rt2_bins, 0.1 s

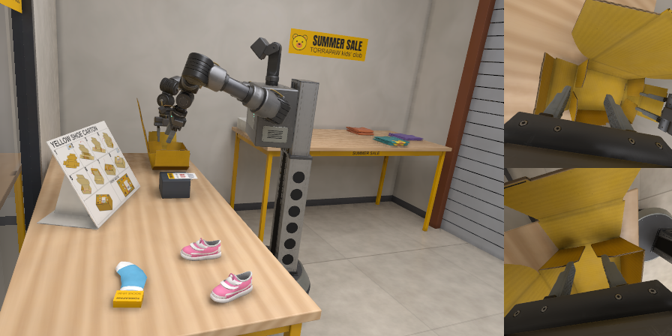R 559 -212 96, 0 11 -99, -98 -19 -2, 49. L 524 56 171, 34 -28 -90, 17 -92 35, 62. Base. Camera 419 1877 550, -16 -95 -27, -99 14 9

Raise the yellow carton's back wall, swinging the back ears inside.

0 128 128 128 128 128 128 137 127 147 128 118 125 129 111 128 128 128
